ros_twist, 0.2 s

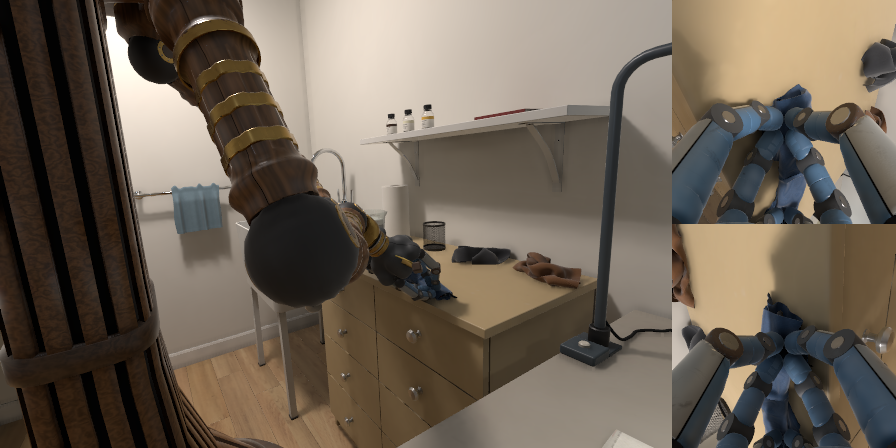R 581 -194 172, 72 -12 -69, -36 77 -52, 8, tips 0 -14 179, 15 0 179, -1 13 178, -15 0 179. L 608 -41 171, 72 -12 -69, 59 62 51, 10, tips 0 15 179, 15 0 179, 0 -15 179, -15 0 179. Base. Camera 0 -781 494, 48 86 -18, 86 -50 -7

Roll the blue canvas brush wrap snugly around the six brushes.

right_twist: {linear: {x: 0.004, y: 0.001, z: -0.011}, angular: {x: 0.00, y: -0.02, z: 0.00}}
right_gripper: {position: 0.010}
right_thumb: {thumb_x: 0.000, thumb_y: 0.000, thumb_z: 0.000}
right_index: {index_x: 0.000, index_y: 0.000, index_z: 0.000}
right_middle: {middle_x: 0.000, middle_y: 0.000, middle_z: 0.000}
right_ring: {ring_x: 0.000, ring_y: 0.000, ring_z: 0.000}
left_twist: {linear: {x: 0.001, y: 0.002, z: -0.008}, angular: {x: 0.00, y: -0.02, z: 0.01}}
left_gripper: {position: 0.010}
left_thumb: {thumb_x: 0.000, thumb_y: 0.000, thumb_z: 0.000}
left_index: {index_x: 0.000, index_y: 0.000, index_z: 0.000}
left_middle: {middle_x: 0.000, middle_y: 0.000, middle_z: 0.000}
left_ring: {ring_x: 0.000, ring_y: 0.000, ring_z: 0.000}
cmd_vel: {linear: {x: 0.000, y: 0.000}, angular: {z: 0.00}}
